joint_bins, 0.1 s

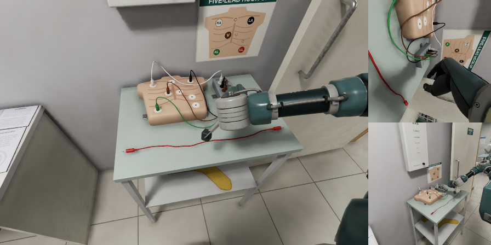R joints 108 57 -124 130 29 -91 53, 503 -284 108, 15 -74 -66, 98 19 1, 8, tips 15 30 125, 16 63 125, 6 44 74, -10 40 66, -22 39 60. Torso joints 612. Base. Head -10 50. Camera 129 -17 529, 63 -11 -77, -17 -99 0

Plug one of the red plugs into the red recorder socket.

126 143 127 126 122 133 124 21 128 128 128 128 128 128 128 128 128 128 128 128 128 128 128 128 128 128 128 128 128
